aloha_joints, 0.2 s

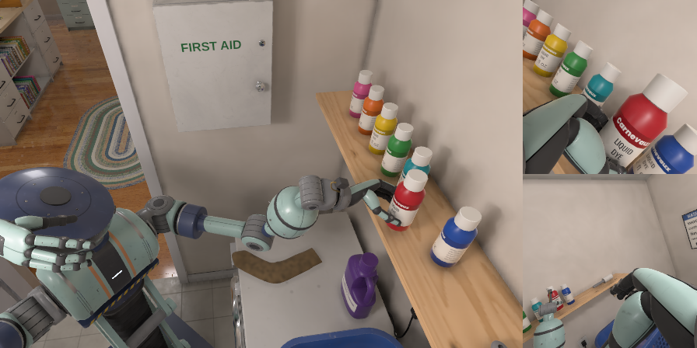R joints 143 40 -50 107 -84 90 -65, 276 -45 1645, 31 82 -48, 95 -21 25, 96, tips 15 -12 123, 21 106 124, 4 106 125, -13 107 122. L joints 94 19 -12 66 -20 -91 95, 710 473 1525, 93 9 -36, 10 -99 0, 50, tips 15 -13 125, 21 -78 126, 4 -78 125, -12 -78 121. Torso joints 469. Camera 773 -145 2161, -44 57 -70, 80 61 0
[1.634, 0.335, -0.214, 1.158, -0.352, -1.590, 1.660, 0.52, 0.015, -0.013, 0.125, 0.021, -0.078, 0.126, 0.004, -0.078, 0.125, -0.012, -0.078, 0.121, 2.497, 0.704, -0.874, 1.871, -1.462, 1.575, -1.139, 1.00, 0.015, -0.012, 0.123, 0.021, 0.106, 0.124, 0.004, 0.106, 0.125, -0.013, 0.107, 0.122, 0.469]

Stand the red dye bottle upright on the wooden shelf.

[1.636, 0.341, -0.206, 1.077, -0.351, -1.504, 1.684, 0.36, 0.018, -0.046, 0.117, 0.021, -0.059, 0.122, 0.004, -0.067, 0.123, -0.013, -0.074, 0.121, 2.499, 0.706, -0.872, 1.872, -1.460, 1.577, -1.139, 1.00, 0.015, -0.012, 0.123, 0.021, 0.106, 0.124, 0.004, 0.106, 0.125, -0.013, 0.107, 0.122, 0.469]
